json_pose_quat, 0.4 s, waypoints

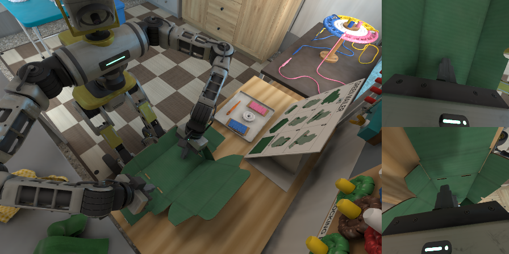R 474 -173 54, 4 57 -82, -100 -3 -7, 0. L 454 4 17, 0 -34 -94, -100 2 0, 0. Base. Camera 676 -244 687, -36 44 -82, 72 69 6
{"right": {"position": [0.474, -0.173, 0.054], "rotation": [0.230, -0.692, 0.657, 0.193], "gripper": 0.000}, "left": {"position": [0.454, 0.004, 0.017], "rotation": [0.121, 0.689, -0.704, 0.122], "gripper": 0.000}, "base": [0.000, 0.000, 0.000]}

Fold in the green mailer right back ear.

{"right": {"position": [0.499, -0.241, 0.057], "rotation": [0.290, -0.696, 0.620, 0.217]}, "left": {"position": [0.454, 0.001, 0.000], "rotation": [0.123, 0.690, -0.703, 0.120]}}
